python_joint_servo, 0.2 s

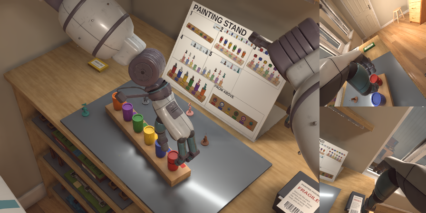R joints 105 55 -92 115 54 -74 72, 705 -207 400, 12 1 -99, 99 -10 12, 119, tips 21 -14 152, 30 130 154, 6 130 155. L joints 104 42 -126 108 106 -25 -33, 557 61 109, -1 1 -100, -13 99 1, 37, tips 21 -29 153, 34 -86 155, 9 -87 154. Torso joints 561. Camera 55 -473 997, 46 55 -70, 76 -64 0
right.servo_j([1.840, 0.962, -1.597, 2.014, 0.949, -1.297, 1.251])
right.gripper.move(0.119)
right.move_thumb(0.021, -0.014, 0.152)
right.move_index(0.030, 0.130, 0.154)
right.move_middle(0.006, 0.130, 0.155)
left.servo_j([1.818, 0.726, -2.195, 1.890, 1.856, -0.429, -0.577])
left.gripper.move(0.037)
left.move_thumb(0.021, -0.029, 0.153)
left.move_index(0.034, -0.086, 0.155)
left.move_middle(0.009, -0.087, 0.154)
torso.move(0.561)

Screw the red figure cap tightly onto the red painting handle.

right.servo_j([1.840, 0.961, -1.598, 2.014, 0.949, -1.298, 1.252])
left.servo_j([1.869, 0.720, -2.272, 1.948, 1.519, -0.330, -0.099])
left.gripper.move(0.038)
left.move_index(0.034, -0.087, 0.155)
